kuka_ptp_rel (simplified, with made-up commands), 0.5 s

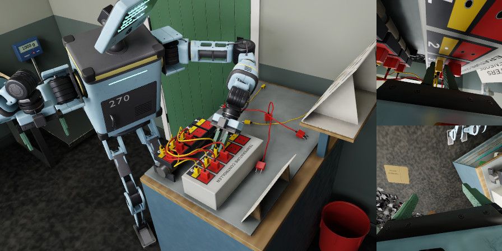R joints 137 77 -79 124 -63 115 -126, 321 -367 311, 0 0 -100, 0 100 0, 110. L joints 106 55 -92 104 107 -44 -33, 532 158 123, 23 -67 -71, 95 32 1, 21. Torso joints 449. Base. Camera 1303 -342 936, -71 36 -60, 52 85 -11

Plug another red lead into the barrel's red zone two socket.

R: PTP_REL {A1 -0.02, A2 0.08, A3 0.00, A4 -0.01, A5 -0.03, A6 0.00, A7 -0.09}
L: PTP_REL {A1 5.91, A2 4.61, A3 1.20, A4 4.37, A5 -1.95, A6 -6.71, A7 8.38}
